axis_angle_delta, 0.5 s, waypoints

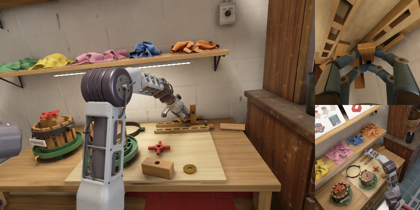R 900 -239 78, 51 -41 -76, 73 67 13, 26, tips 19 -21 146, 18 21 146, -18 6 141, -18 -6 141. Base. Camera -54 -240 458, 94 14 -31, 11 -99 -11

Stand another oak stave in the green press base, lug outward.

position: -5.5 3.5 0.8; rotation: -0.23 0.21 0.95 13.1; gripper: 1.1; thumb: 0.0 2.0 -0.8; index: 0.0 -2.7 -1.1; middle: 0.0 -0.9 -0.5; ring: 0.0 1.0 -0.5
